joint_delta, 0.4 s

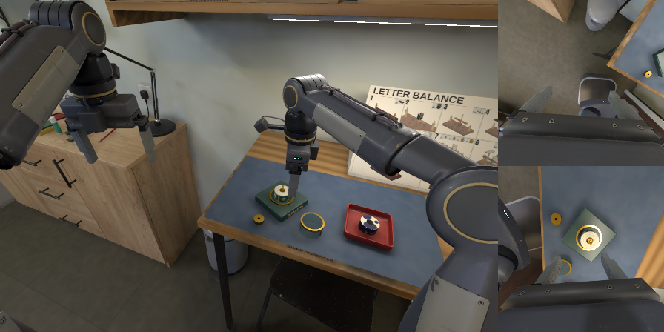R joints -11 30 19 64 -27 97 -51, 503 -125 120, 0 0 -100, 98 -19 0, 76. L joints -14 20 2 50 -22 115 7, 453 248 236, 0 0 -100, 0 -100 0, 110. Torso joints 314. Base. Camera 60 -2 498, 80 -2 -60, -3 -100 0

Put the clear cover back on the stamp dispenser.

R561377498702532410488500 L500501500499500500500500 B500500500
